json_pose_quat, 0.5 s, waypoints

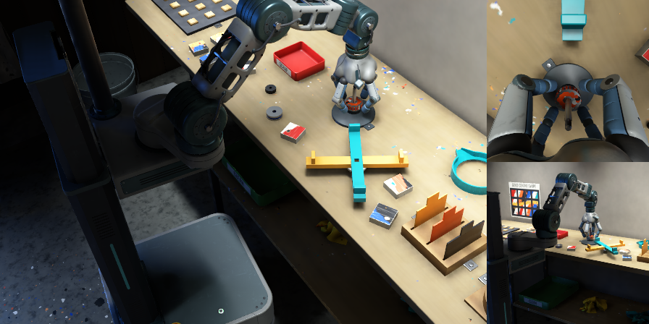R 574 -82 868, 0 0 -100, -32 95 0, 60, tips 0 -39 157, 40 0 157, 0 40 157, -40 0 157. Base. Camera -104 -1188 1961, 21 67 -71, 92 -38 -9
{"arm": {"position": [0.574, -0.082, 0.868], "rotation": [0.002, -0.164, 0.986, 0.002], "gripper": 0.060, "thumb": [0.000, -0.039, 0.157], "index": [0.040, 0.000, 0.157], "middle": [0.000, 0.040, 0.157], "ring": [-0.040, 0.000, 0.157]}, "base": [0.000, 0.000, 0.000]}

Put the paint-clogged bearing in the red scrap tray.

{"arm": {"position": [0.573, -0.082, 0.869], "gripper": 0.027, "thumb": [0.000, -0.025, 0.157], "index": [0.025, 0.000, 0.157], "middle": [0.000, 0.025, 0.157], "ring": [-0.023, 0.000, 0.157]}}
